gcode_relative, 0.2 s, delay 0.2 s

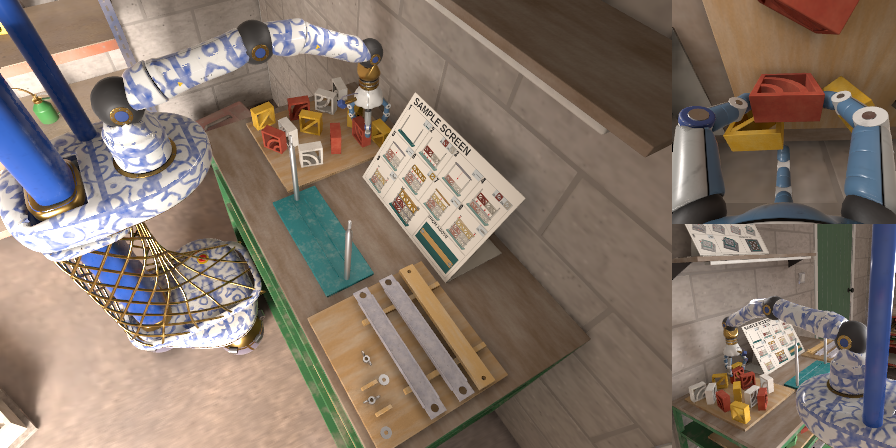R 711 -55 75, 5 -1 -100, 53 84 2, 85, tips 0 -44 146, 43 26 147, -50 28 147. Base. Camera 116 -928 992, 28 51 -81, 88 -48 0

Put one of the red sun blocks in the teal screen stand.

G91 G1 X-0.1 Y-0.4 Z3.7 A0.0 B0.0 C0.0 S69.6
